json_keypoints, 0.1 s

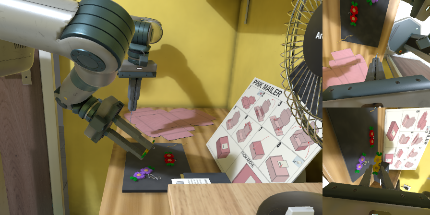R 535 -32 90, 85 -7 -52, 52 -3 85, 28. L 439 183 143, -13 14 -98, -82 -57 3, 2. Base. Camera 677 -667 416, -15 94 -30, 98 17 5
{"right": {"points": [433.4, -24.3, 152.8, 522.8, -31.7, 69.6, 547.9, -33.1, 110.5]}, "left": {"points": [454.2, 166.2, 260.6, 429.9, 176.3, 143.0, 447.9, 188.9, 142.4]}, "base": [0.0, 0.0, 0.000]}

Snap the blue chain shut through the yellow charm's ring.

{"right": {"points": [437.9, 2.4, 156.3, 522.8, -7.6, 68.9, 549.9, -8.4, 108.3]}, "left": {"points": [486.0, 181.3, 270.4, 457.2, 170.0, 154.1, 468.7, 186.1, 151.3]}}
